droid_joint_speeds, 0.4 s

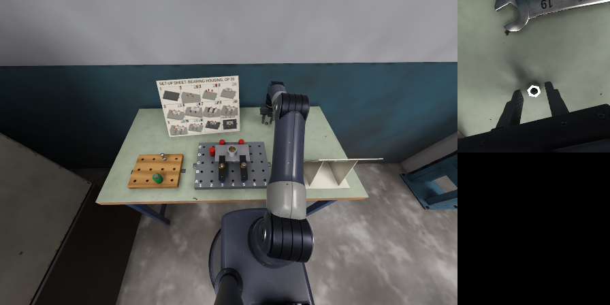R joints 9 73 34 0 73 -5, 705 -102 22, 0 0 -100, -8 -100 0, 38. Torso joints 530. Base. Head -1 55. Camera 14 151 694, 57 -1 -82, -2 -100 0

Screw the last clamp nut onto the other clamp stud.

[0.00, 0.03, 0.00, 0.00, -0.03, 0.01, 0.65, 0.000, 0.000, 0.000, 0.000, 0.00, 0.00]
